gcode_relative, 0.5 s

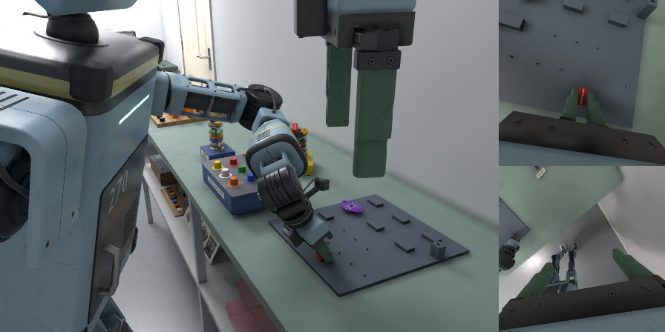R 397 -312 441, 0 0 -100, 0 -100 0, 110. L 452 136 24, 45 21 -87, 43 -90 1, 15. Base. Camera 325 -639 547, -3 93 -37, 100 2 -4

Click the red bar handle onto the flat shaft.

T2 G91 G1 X-0.2 Y-0.1 Z33.9 A0.0 B0.0 C0.0 S8.2
